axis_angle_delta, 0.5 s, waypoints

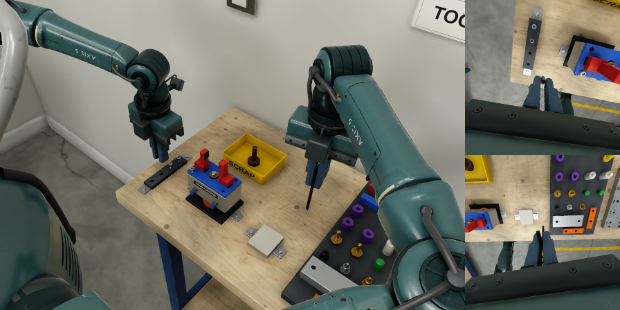R 496 -196 223, -2 0 -100, 20 -98 0, 4. L 435 133 117, 0 1 -100, 0 -100 -1, 9. Base. Camera 57 -368 707, 56 45 -69, 64 -77 2

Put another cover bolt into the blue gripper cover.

right position: 0.0 0.0 0.1; rotation: 0.97 0.25 0.02 0.1; gripper: 0.0
left position: 1.8 -11.5 1.0; rotation: 0.04 0.91 0.42 0.5; gripper: 0.0
base: 0.0 0.0 0.0
